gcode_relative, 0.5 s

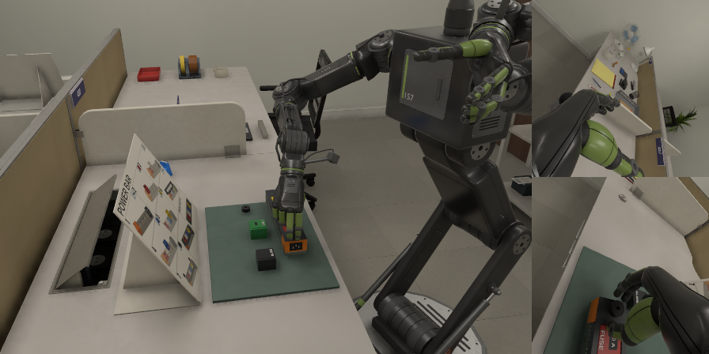R 451 -15 76, 0 -2 -100, 55 84 -1, 38, tips 15 20 124, 24 73 126, 6 73 125, -10 39 64, -22 39 58. L 422 369 557, 99 -6 -14, -1 -94 34, 96, tips 15 12 123, 21 -106 124, 4 -106 125, -13 -107 122, -28 -104 102. Base. Camera 929 848 734, -37 -81 -46, -90 43 -1

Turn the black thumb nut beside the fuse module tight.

T1 G91 G1 X0.2 Y1.1 Z1.2 A-0.1 B0.4 C43.3 S37.7
T1 M100 (ring) 0.0 1.1 2.0
